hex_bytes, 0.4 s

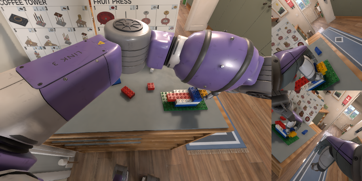R 466 274 173, 0 100 0, -23 0 97, 40, tips 15 19 124, 23 74 125, 6 75 125, -10 40 66. L 273 352 243, 1 100 0, 3 0 -100, 26, tips 15 -18 124, 15 -75 125, 6 -44 73, -10 -40 65. Base. Head 15 55. Camera 434, 0 82 57, 100 0 0

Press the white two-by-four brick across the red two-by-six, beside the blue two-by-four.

8008008008008008009448008008008008008008008008008008008008027FF6FD800800800BD17FF7F1800800800800800800800800800800800800800800800
